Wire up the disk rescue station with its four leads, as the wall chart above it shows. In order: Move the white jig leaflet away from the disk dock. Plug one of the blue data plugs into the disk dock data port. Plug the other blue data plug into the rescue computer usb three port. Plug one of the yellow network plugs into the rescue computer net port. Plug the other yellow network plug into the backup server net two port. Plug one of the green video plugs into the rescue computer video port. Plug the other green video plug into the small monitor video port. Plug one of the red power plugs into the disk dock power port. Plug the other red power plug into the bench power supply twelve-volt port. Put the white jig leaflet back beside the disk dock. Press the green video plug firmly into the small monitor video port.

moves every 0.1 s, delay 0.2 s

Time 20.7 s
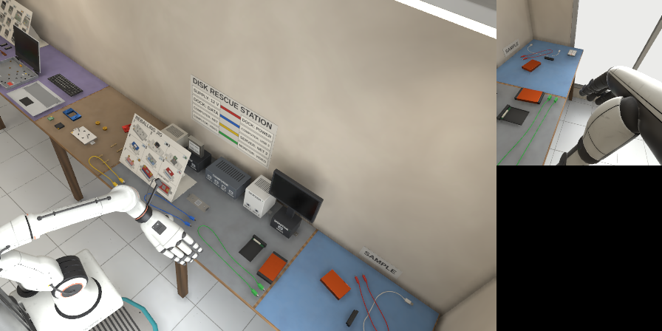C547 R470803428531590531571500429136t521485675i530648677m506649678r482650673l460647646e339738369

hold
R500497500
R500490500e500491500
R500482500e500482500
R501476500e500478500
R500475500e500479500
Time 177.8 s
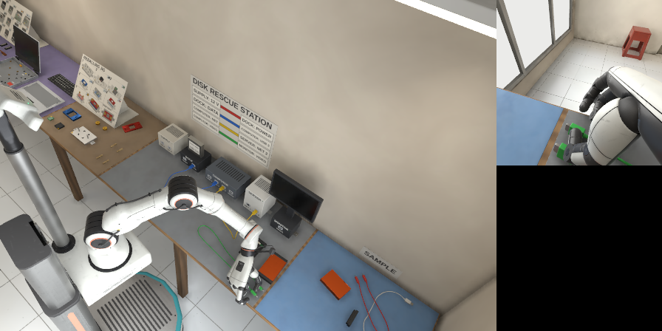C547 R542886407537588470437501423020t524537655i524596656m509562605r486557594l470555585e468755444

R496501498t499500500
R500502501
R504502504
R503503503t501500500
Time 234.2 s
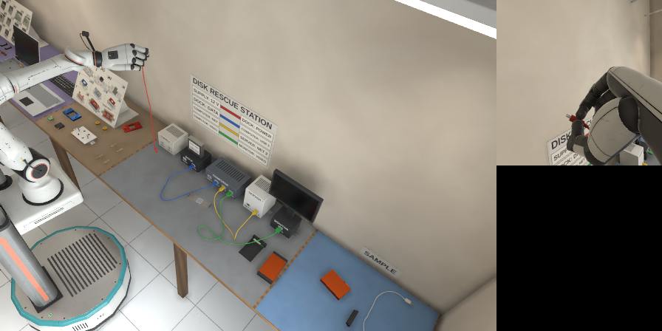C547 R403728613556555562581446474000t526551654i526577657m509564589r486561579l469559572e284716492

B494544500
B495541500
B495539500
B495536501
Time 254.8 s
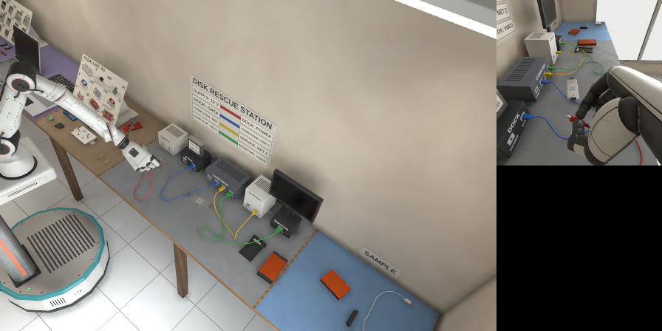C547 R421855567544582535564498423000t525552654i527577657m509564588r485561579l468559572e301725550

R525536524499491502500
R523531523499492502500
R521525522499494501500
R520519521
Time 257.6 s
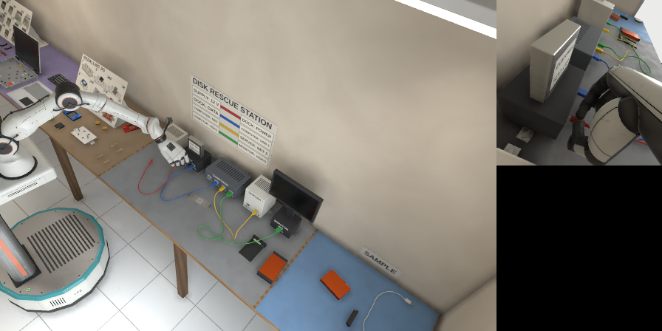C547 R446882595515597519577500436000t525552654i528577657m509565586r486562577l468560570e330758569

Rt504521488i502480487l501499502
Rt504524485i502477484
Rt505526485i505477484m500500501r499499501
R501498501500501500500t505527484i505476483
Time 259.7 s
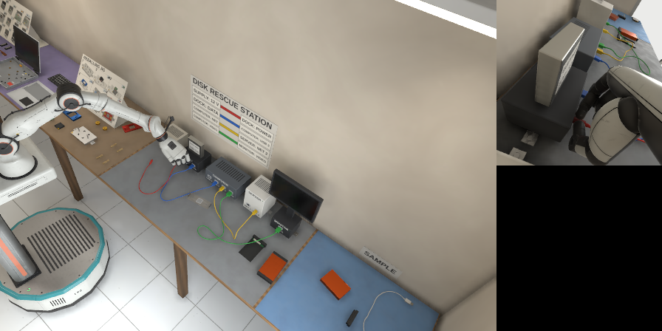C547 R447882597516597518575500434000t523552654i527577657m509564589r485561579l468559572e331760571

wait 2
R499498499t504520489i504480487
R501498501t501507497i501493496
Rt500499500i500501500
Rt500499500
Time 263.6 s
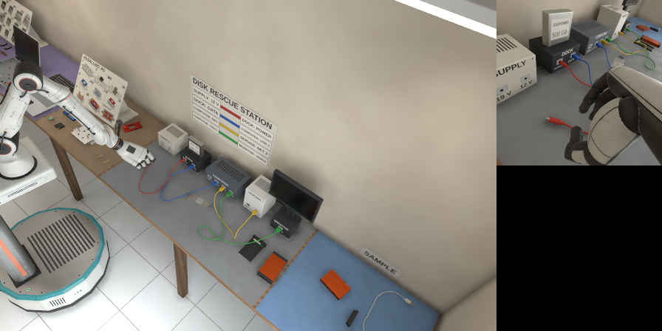C547 R396876589510594533595500470014t524542655i524592656m509562605r486557594l470555585e306729556

R513521518501494499500t500502500
R509519513501496499500t500501499i501497499
R504517507501498499500t501508497i502490496m500500496r500501497l500501497
R501513503t500501500i500498500m500501500r500500499l500500499
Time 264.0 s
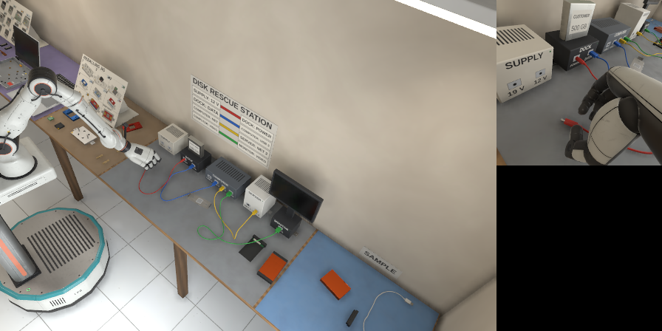C547 R401886596507594533598501478010t525544654i525589656m509561605r486557594l470555585e316737560

R500510500i499503501m500500501r500500501l500500501
R499505499
R499501499
hold
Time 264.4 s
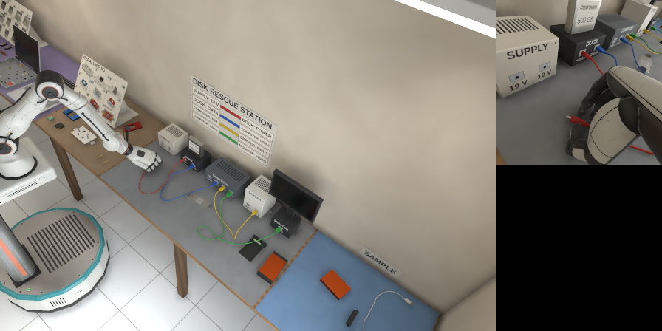C547 R402891597507594534598500479008t525545654i525587656m509562605r486557594l470556585e319740562

Ri499502501
Rt499502501i500499501
Rt499505501i500496501
hold
Ri501495500
Rt500503500i501495500
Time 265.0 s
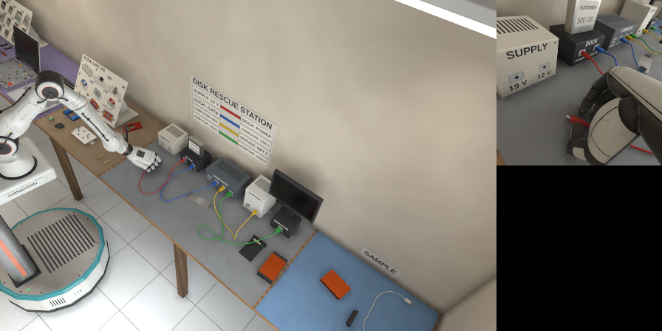C547 R402890597507594534598500479003t524549655i525585657m509561605r486557594l470556585e319740562

Ri501495500
Rt500503500i500495500
Rt500499500i500499500
Rt501509496i502491495m500500498r500500498l501500498
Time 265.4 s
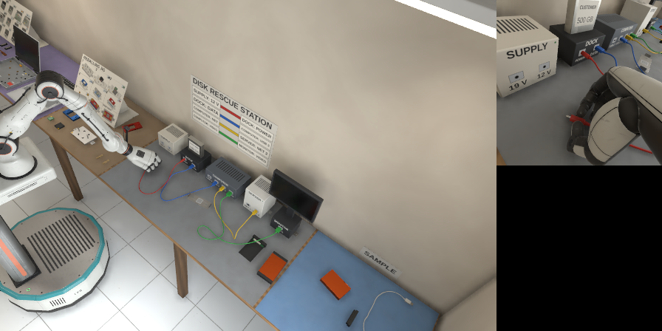C547 R402890597507594534598500479000t525551655i526580657m509561605r486557594l470556585e319740562

Rt502519490i504482488m500500496r500500496l501500496
Rt503526485i505476483m500500495r500500496
Ri505477485m500500495r500500496l501501496
Rt503523489i505479488m500500495r500500496l501501496
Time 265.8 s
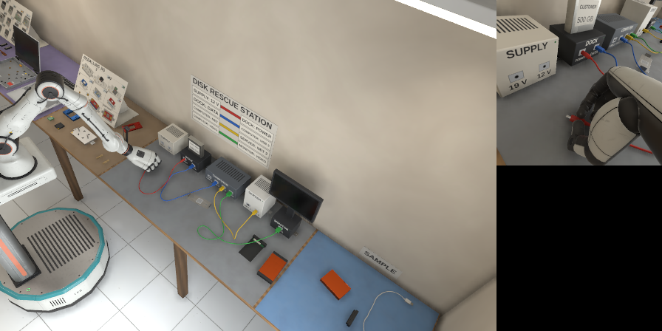C547 R402891597507594534598500479000t525553653i526578655m509562601r486557590l470556581e319740562

Rt502518491i503483491m500500496r500501496
R499499500500499500500t502514493i503487493m500500496r500501496l500501497
Rt502516492i503486492m500500496r500501496l500501497
Rt502519490i501483489m500500496r500501496l500501497
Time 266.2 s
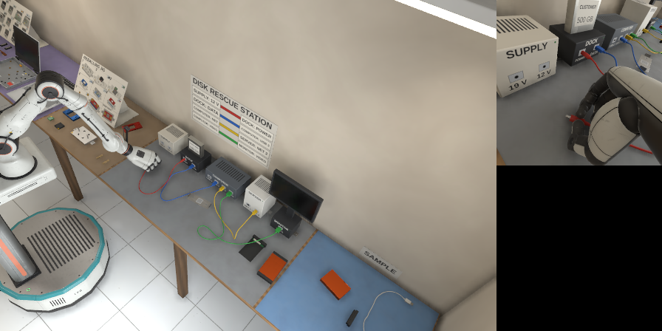C547 R402890597507594534598500479000t525552654i529578656m509562595r486558585l470557577e319740562

Rt501516492i499485491m500501496r499501496l500501497
Rt503519490i499483490r499501497
Rt504521488i501481488m500502498r499502498l500501498
Rt505524486i504478486
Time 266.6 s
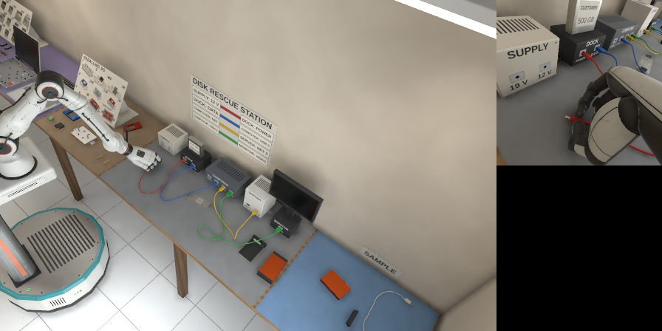C547 R402890597507594534598500480000t524553654i527578656m509563590r486559580l469559573e319740561

R499500499t504526484i505476484r500502499
Rt504526485
hold
hold
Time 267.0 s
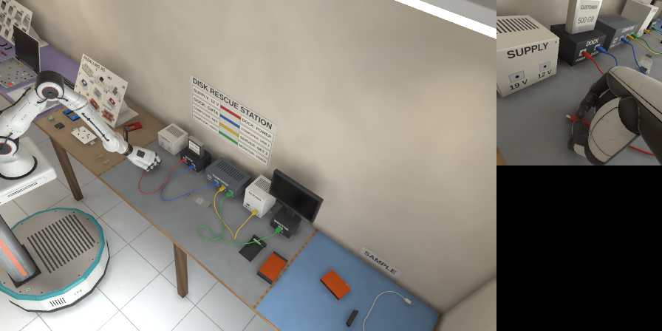C547 R402890597507594534598500480000t525553654i527578656m509564589r486561579l469560572e319740561

R499498500500502500500
R498495499501505499500
R498489500503509498500t504525486i504477485
R498486500504512498500t504522488i504480487
R500484501504514498500t503518490i503483490m500501499r499501499
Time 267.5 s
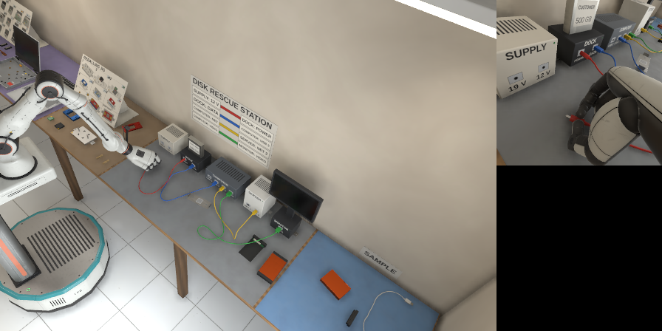C547 R402889597510593535597500474000t525553654i527578656m509564589r486561579l469559572e317739562

R502483502504515497500t503520489i503482489m500500499
R505485504504516497500t504522487i505479487
R508488505505516497500t504525485i505477485m500500501
R511491507505515498500t505526485i505476484
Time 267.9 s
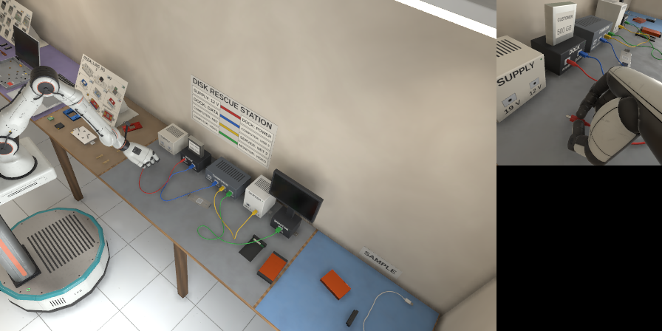C547 R403882598521590538589499454000t525553654i527578656m509564588r485561579l469560572e313736565

R512493508504515498500
R512496510503513498500
R513499512502509498500
R516504516501505499500
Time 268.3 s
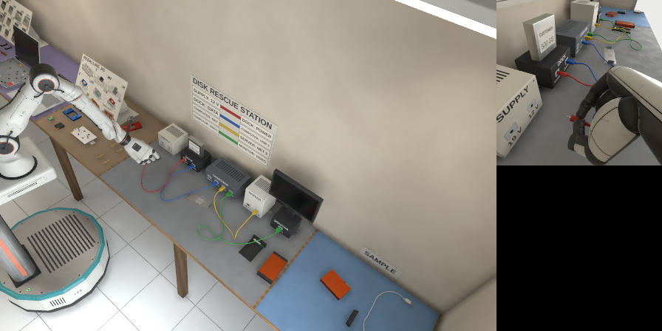C547 R409879601533587538576500435000t525553654i526578656m509564589r485561579l469560572e312738570

R517508518
R513509515
R508505511
R504501505
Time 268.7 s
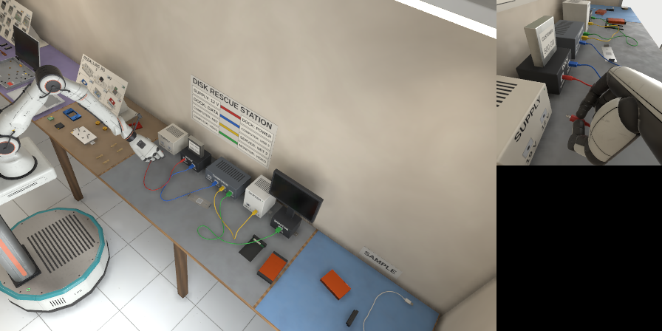C547 R416881608536586537571500430000t525553654i526578656m509564589r485561579l469560572e316744575

Rt504524486i505477485
R499500499t503520488i504481488m500500498r500501499l500501499
Rt503516491i503485491m500501497r500502497l500501498
Rt502512494i502489494r500501498
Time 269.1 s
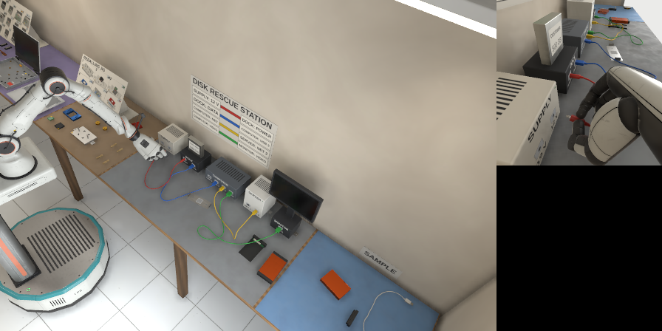C547 R418882610536586537571500430000t525553654i526578656m509564589r485561579l469560572e317745576

Rm499500500l501500500
R501498501498500502500t502512494m500499502r500500501l501499502
R504498503494500506500
R506497506490500509500t503514493i503487493r500499501
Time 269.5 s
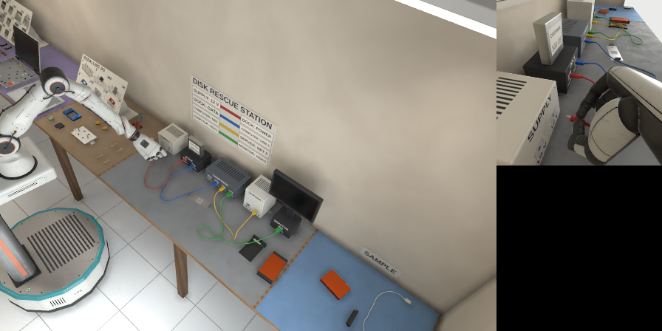C547 R417883610536586536571500430000t525553654i526578656m509565587r486562577l468561570e317745576

R506498508489499511500t503517491i503484491m500500501
R505498508489499512500t503520489i503482489
R504498507491500509500t503523487i502479486
R502499505496500505500t503525485i502477484
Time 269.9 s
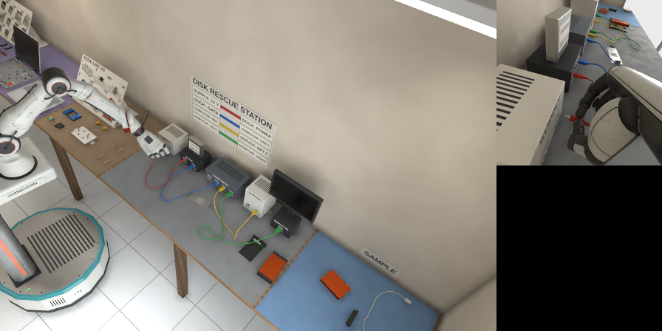C547 R419883612525593526572500430000t526553654i529578657m509564588r486561579l468560572e318747578

R502499503t505526484i505476483
R503499502
R503499503t504522487i504479486m500500499
R503498503t503518490i503483490m500501497r499502498l500501499
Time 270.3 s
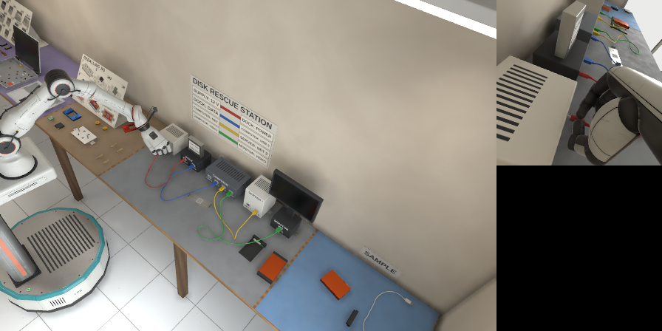C547 R420883614517597518571501430000t525553654i526578656m509564589r486561579l468560572e319751580

Rt503514492i502487492
R502497504t503515492i501485491m500500499r500501499
Rt504518490i501482489m500499502r500499500l501499501
Rt505521488i503480487r500499501
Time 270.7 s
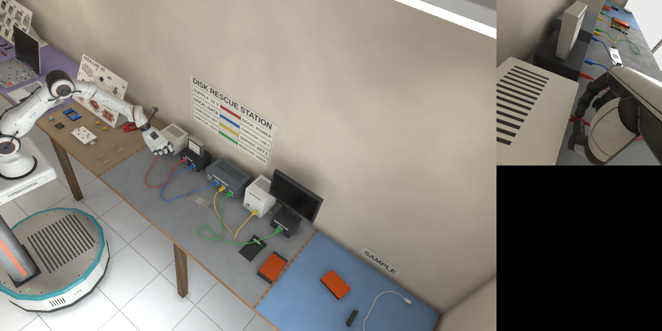C547 R421883615517597518571501430000t524553654i527578657m509565586r485563578l468561571e319752581

Rt505524486i502478485
Rt506526484i504476483m500500501
Rt507526485i505476484
R498500497
